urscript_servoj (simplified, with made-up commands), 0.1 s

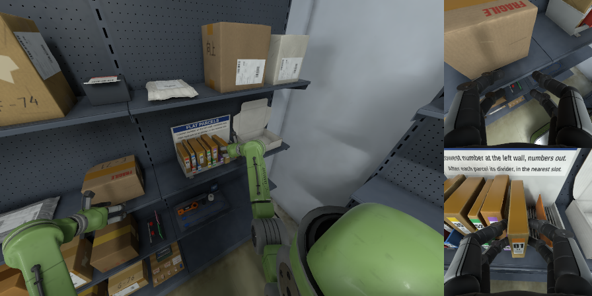R joints 28 -1 67 55 50 -80 84, 694 -399 1164, 86 3 -52, 5 -100 2, 27, tips 18 -21 146, 18 22 146, -18 22 147, -18 -21 146. L joints 8 -6 47 92 63 -112 101, 609 155 1124, 65 -36 -67, -49 -87 0, 45, tips 18 31 146, 18 -30 147, -18 -31 146, -18 31 146. Torso joints 789. Base. Head -29 35. Camera 111 -44 1653, 71 -40 -58, -49 -87 0
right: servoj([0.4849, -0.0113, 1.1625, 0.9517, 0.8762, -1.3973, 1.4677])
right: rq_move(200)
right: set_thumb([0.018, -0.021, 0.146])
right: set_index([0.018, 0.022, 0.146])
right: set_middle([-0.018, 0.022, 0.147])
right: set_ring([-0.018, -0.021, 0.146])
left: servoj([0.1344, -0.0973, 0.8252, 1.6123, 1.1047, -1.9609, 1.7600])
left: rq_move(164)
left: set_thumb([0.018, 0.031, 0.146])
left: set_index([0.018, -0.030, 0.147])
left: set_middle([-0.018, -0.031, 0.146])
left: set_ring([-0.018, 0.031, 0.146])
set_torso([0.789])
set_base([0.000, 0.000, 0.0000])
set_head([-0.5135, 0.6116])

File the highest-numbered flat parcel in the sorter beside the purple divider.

right: servoj([0.4747, 0.0082, 1.1562, 0.9276, 0.8598, -1.4119, 1.4803])
right: rq_move(230)
right: set_thumb([0.018, -0.014, 0.144])
right: set_index([0.018, 0.012, 0.143])
right: set_middle([-0.018, 0.011, 0.144])
right: set_ring([-0.018, -0.012, 0.144])
left: set_index([0.018, -0.031, 0.147])
left: set_middle([-0.018, -0.030, 0.147])
set_base([0.000, 0.000, -0.0002])
